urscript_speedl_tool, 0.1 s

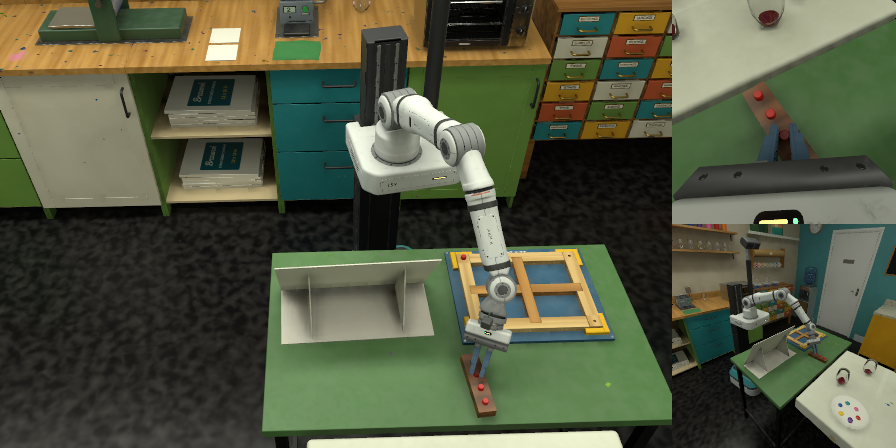R 348 1425 922, -24 77 -59, -92 0 38, 14. Base. Camera 1470, -1 70 72, 100 1 0

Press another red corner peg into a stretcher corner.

speedl(in_tool([0.038, 0.002, -0.050, 0.00, 0.00, 0.00]), a=5)
rq_move(254)
set_base([0.000, 0.000, 0.00])
